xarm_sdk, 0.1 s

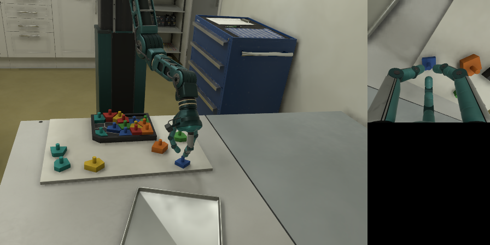R 563 71 74, -1 0 -100, -100 6 1, 21, tips 0 -19 152, 16 9 152, -16 10 152. Base. Camera 1451 -353 691, -81 37 -46, 37 92 10
arm.set_servo_cartesian([562.9, 70.8, 74.1, 179.6, -0.2, -93.5])
arm.set_gripper_position(123)
arm.move_thumb(0.0, -18.9, 152.1)
arm.move_index(16.4, 9.5, 152.4)
arm.move_middle(-16.5, 9.5, 151.9)
base.move(0.0, 0.0, 0.0)

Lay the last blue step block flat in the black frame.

arm.set_servo_cartesian([561.6, 71.3, 70.0, 180.0, 0.1, -93.5])
arm.set_gripper_position(121)
arm.move_thumb(0.0, -18.6, 152.1)
arm.move_index(16.3, 9.7, 152.4)
arm.move_middle(-16.9, 9.0, 151.8)
